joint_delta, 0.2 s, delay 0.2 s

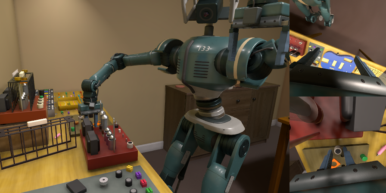R joints 75 61 -96 97 -100 72 -51, 447 -333 27, 0 0 -100, 100 -2 0, 33. L joints 23 126 11 122 -42 99 -148, 252 332 408, 0 0 -100, 0 100 0, 110. Torso joints 416. Base. Camera 767 612 437, -54 -80 -25, -83 56 2

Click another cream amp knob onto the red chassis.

R489493497489494487499500 B500500500
